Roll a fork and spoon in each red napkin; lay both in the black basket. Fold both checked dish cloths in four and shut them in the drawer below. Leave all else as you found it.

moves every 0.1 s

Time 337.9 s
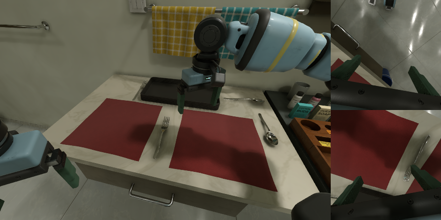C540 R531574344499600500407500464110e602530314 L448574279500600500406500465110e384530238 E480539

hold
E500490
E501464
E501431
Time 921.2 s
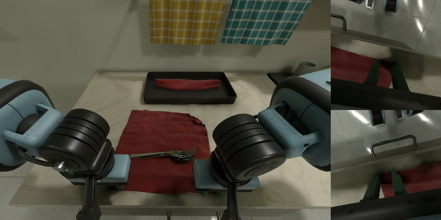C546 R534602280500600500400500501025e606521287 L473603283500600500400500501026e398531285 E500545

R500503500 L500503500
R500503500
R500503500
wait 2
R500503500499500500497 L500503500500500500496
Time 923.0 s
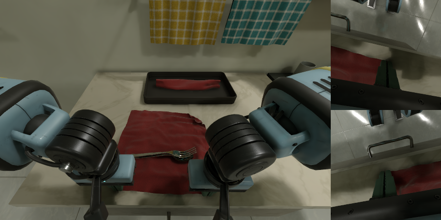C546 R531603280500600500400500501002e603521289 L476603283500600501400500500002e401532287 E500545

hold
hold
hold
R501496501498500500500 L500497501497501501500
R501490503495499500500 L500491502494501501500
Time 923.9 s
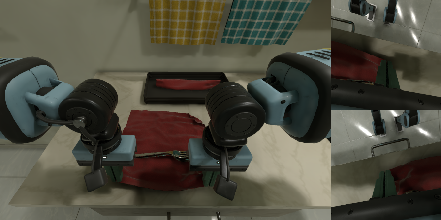C546 R532595284500598481400500500002e606522287 L476596286500598481400500501002e400531286 E500545

R500488512487500501500 L501488512486500500500
R500490516486500500500 L501490514486500500500
R500492517486500500500 L500491515487500500500
R500492517486500500500 L500492516487500500500e512502507
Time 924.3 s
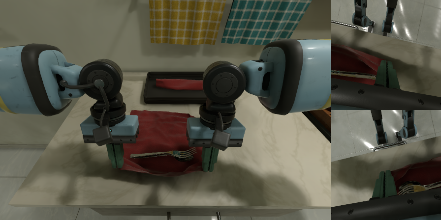C546 R532591290499592461400499500002e605525289 L476591293500592461400500501002e403533288 E500545

R500494517487500500500 L501494517487500501500
R500497518488500500500 L501497518487500501500
R500498519488500499500e483508509 L500498518487500500500
R500498519488500499500e482508509 L500498517488500500500
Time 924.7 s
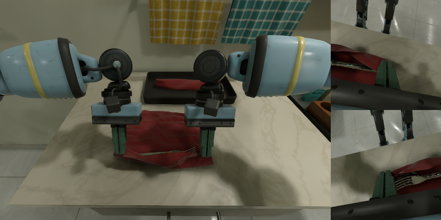C546 R531589299500583444400500500002e600529292 L476589300500583443400500501002e410535292 E500545

R500501516490500500500e485509508 L500501515491500500500
R500504513492500500500 L500504513493500500500
R500505513493500500500 L500505512493500500500
R500504512494500500500 L500504512494500500500
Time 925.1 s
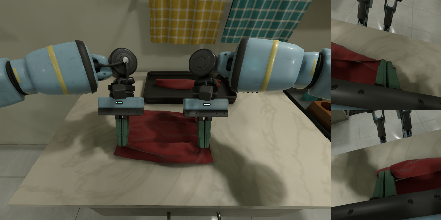C546 R532590305499575434400500501002e594533295 L476590306500575434400500501002e416539295 E500545

R500503507496500500500 L500503508496500501500
hold
hold
R500500500
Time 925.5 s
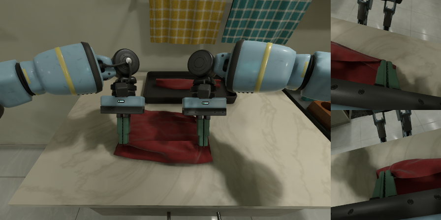C546 R531590306500574433400500500002e592535296 L476591307499574432400499501002e418540296 E500545

hold
R500501502 L500501501
R500506506498500500500 L500506507498500500500e506502501
R500511510496500500500 L501511514496500500500e516503504
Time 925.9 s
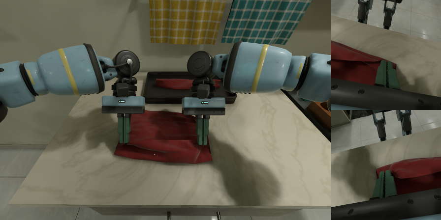C546 R532592308499573431400500501002e591536297 L476593310499572431400499501002e419541296 E500545

R500512510 L501511514e514501503
R500509506499500500500 L500509508499500500500e508501502
R500507504499500500500 L500507505499500500500e508501502
R500507504 L500507505
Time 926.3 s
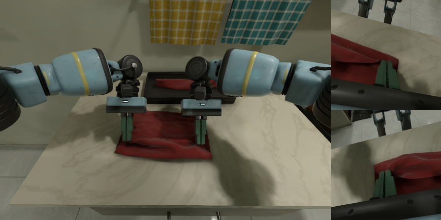C546 R532596311500571429400500501002e587540298 L476597313499570429400499501002e425542297 E500545

hold
R500502501 L500502501
hold
hold
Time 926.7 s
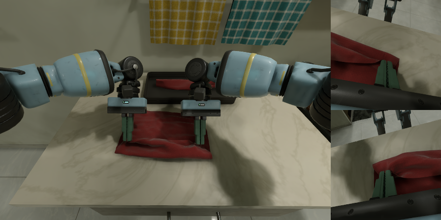C546 R532597311500571429400500501002e586541298 L476598314499570429400499501002e426543298 E500545

hold
hold
R502500500500500500510 L498500500500500500510
R504500500500500500516 L497500501500500500516
R504500500 L496500501
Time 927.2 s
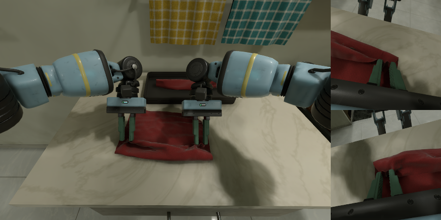C546 R533597311499571429400500501018e587541298 L476598314499570429400499501018e425543297 E500545

R504499501500500500505 L496500501500500500503
R503497505501499500500 L497498505501500500500
R502495510502500500503 L498495509503500500503
R502494512503500500500 L499494512503500500500
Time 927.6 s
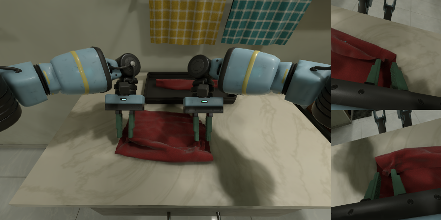C546 R534596314500572431400500500024e587540298 L474596317499572431400499501024e425542297 E500545

R502493513504500500500 L498495512504500500500
R501492512507500500500 L499494512507500500500
R500490511510500500500 L500491513509500500500
R501489511511500500500 L500490513511500500500
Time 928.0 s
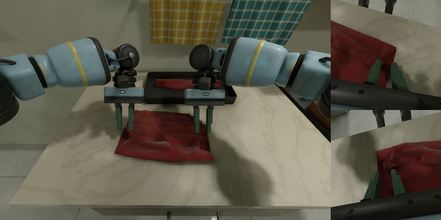C546 R534592319500580440400500500024e587537297 L474593322499579439400499501024e426539297 E500545

R501489512511500500504 L500490513511500499503
R500489511510500500500 L500490513511500500500
R500489511511500500500e504483496 L501491514511500500500
R501492510512500500500 L502493515512500500500
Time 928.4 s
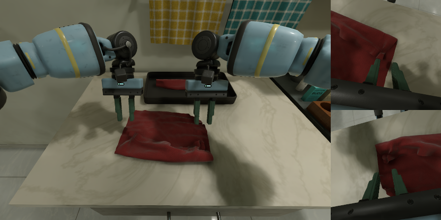C546 R534587324500589454400500500028e589531296 L474589328499588453400499501027e424534296 E500545

R501495510513500500500 L502496516513500500500
R501496510514500500500 L502497517514500500500e497487497
R501496510514500500504 L502498517514500500500
R501496510514500500500 L503497517514500499500
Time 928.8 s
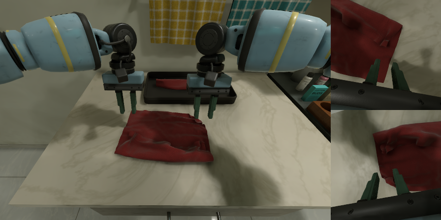C546 R535585328500596473400500500032e593525294 L475588336499596473400499501027e423529295 E500545

R501497508513500500500 L502497516513500499500
R501497505508500500500 L501498510508500500500
R500499502
hold
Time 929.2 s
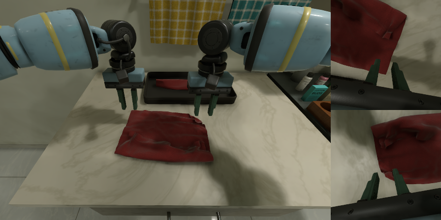C546 R535584330500598482400500500032e596523292 L476587339499598482400499501027e421527295 E500545

L500500500
R500501500500500500503 L500500501
R500505502503500500500 L501505506503500500500
R499509505505500500500 L502510512505500500500
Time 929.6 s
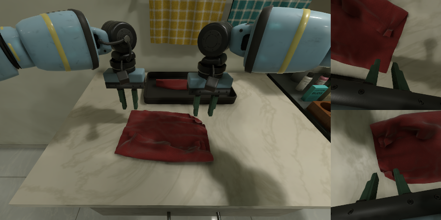C546 R535586331500599485400500500035e596523292 L476589341499599485400499501027e422527295 E500545

R499511506505501500500 L503512515505500500500
R499511506505500500503 L503512515506500500500
R499511506506500500500e501498499 L502511515506500500500
R499511506506500500500e501498499 L502511515506500500500
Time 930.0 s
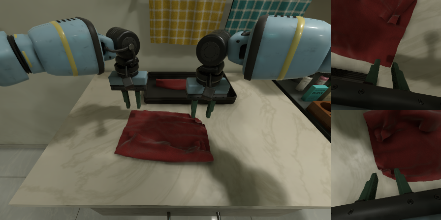C546 R535591334500600493400500500038e596524292 L477594348499600493400499501027e424530296 E500545

R498510506506500500500 L503512515506500499500
R499510505506500500500 L502511514506500499500
R499506503 L501506508
R500502501501500501503
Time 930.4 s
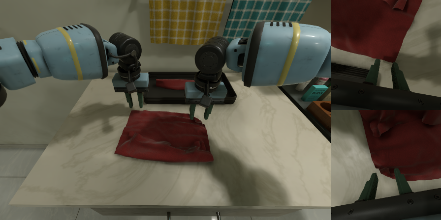C546 R534594335500600500400500500038e597525292 L478597352500600499400500501027e425532297 E500545

L500500500
R500500500500500500500
hold
hold
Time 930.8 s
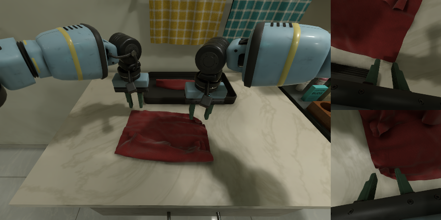C546 R534594335500600500400500500041e597525292 L478597352500600499400500501027e426532297 E500545

hold
R501504500 L500504500
R501509499 L500509500
R501512499 L500511500
R501512499 L500511500
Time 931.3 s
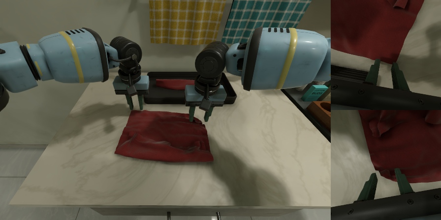C546 R534597335500600500400500500041e597526293 L478600352500600499400500501027e425534297 E500545

R501512499 L499510500
R501510499 L499509500
R501506499 L500506500
L500503500500500500497
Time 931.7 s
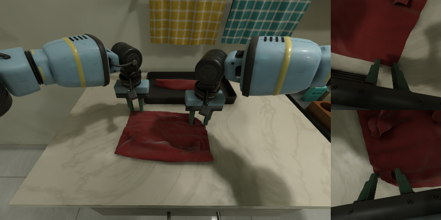C546 R535601335500600500400500500041e598529293 L477604352500600499400500501027e425535297 E500545

L500502500500500500509
R499500500500500500495
hold
hold
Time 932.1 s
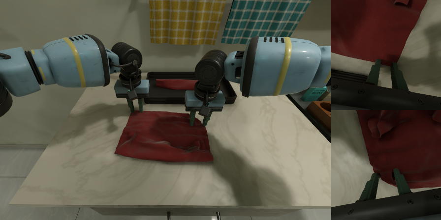C546 R535601335500600500400500500036e598529293 L477604352500600499400500501024e425535297 E500545

hold
R500500501500500500495
hold
hold
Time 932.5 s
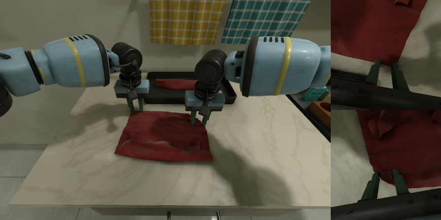C546 R535601335500600500400500500031e598529293 L477604352500600499400500501026e425535297 E500545

hold
R500500500500500500495
hold
hold
hold
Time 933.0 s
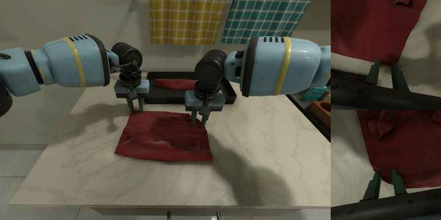C546 R535601335500600500400500500026e598529293 L477604352500600499400500501026e425535297 E500545

R500500500500500500496
hold
hold
hold
R500501500500500500494
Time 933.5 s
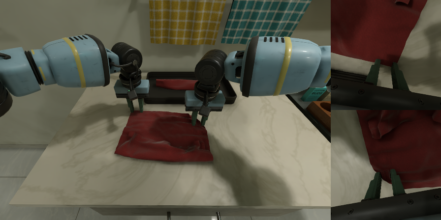C546 R535601335500600500400500500016e598529293 L477604352500600499400500501026e425535297 E500545

hold
hold
hold
R500500500500500500496
hold
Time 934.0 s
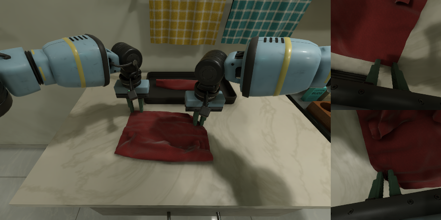C546 R535601335500600500400500500012e598529293 L477604352500600499400500501026e425535297 E500545

hold
R500500501
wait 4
L500503500
hold
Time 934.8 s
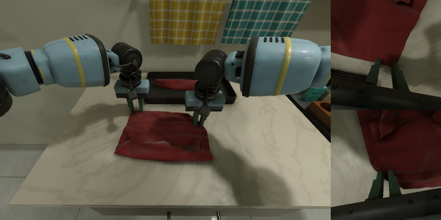C546 R535601335500600500400500500012e598529293 L477604352500600499400500501026e425535297 E500545

hold
hold
L500504500
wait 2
L500504500500500500496
L501504500
L501503499500500500497
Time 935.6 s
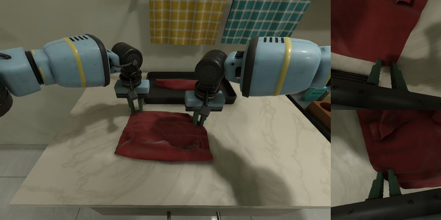C546 R535601335500600500400500500012e598529293 L478604352500600500400500501019e426535297 E500545

L502503499
L502504500500500500496
hold
L502504499499500500497
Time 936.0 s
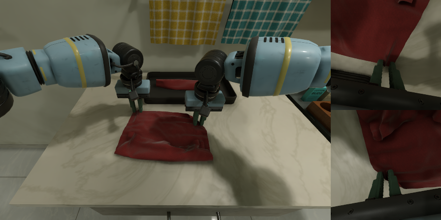C546 R535601335500600500400500500012e598529293 L478604352500600500400500500012e426535297 E500545

hold
L503503500500500500494
L505504500500500500494
L505504500500500500495
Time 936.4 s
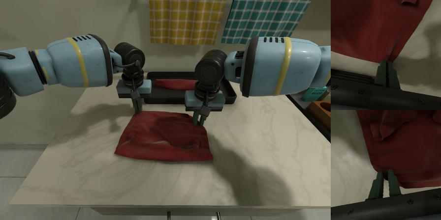C546 R535601335500600500400500500012e598529293 L479604352500600500400500500002e427536298 E500545

hold
hold
L501503499
hold
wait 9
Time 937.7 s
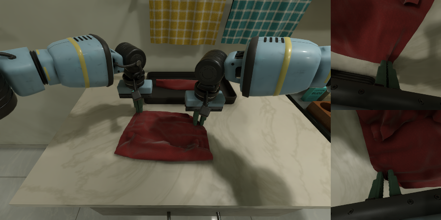C546 R535601335500600500400500500012e598529293 L480604352500600500400500500002e427536298 E500545

hold
hold
hold
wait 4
R500500500500500500488
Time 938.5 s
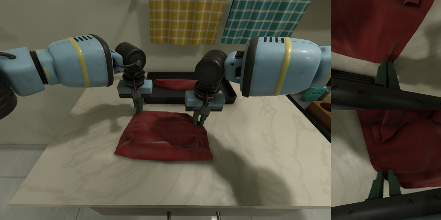C546 R535601335500600500400500500012e598529293 L480604352500600500400500500002e427536298 E500545

hold
hold
hold
hold
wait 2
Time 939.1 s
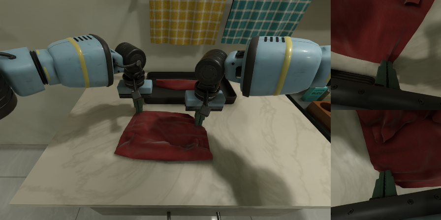C546 R535601335500600500400500500002e598529293 L480604352500600500400500500002e427536298 E500545

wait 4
R500501501
R501497503
R501493504
R501491505
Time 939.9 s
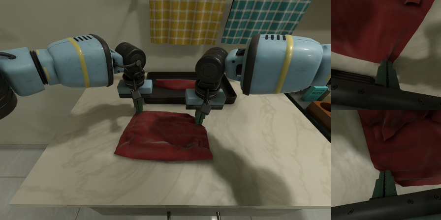C546 R535600336500600500400500500002e598528293 L480604352500600500400500500002e427536298 E500545

R501491506
R502495510
R502499514
R503502517e492501503
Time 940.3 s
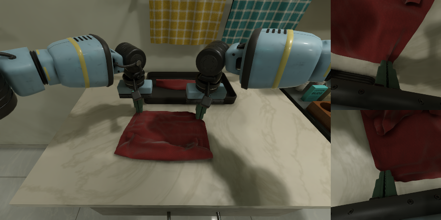C546 R536597340500600500400500500002e596528293 L480604352500600500400500500002e427536298 E500545

R504502516
R503503514
R503505512
R503505512
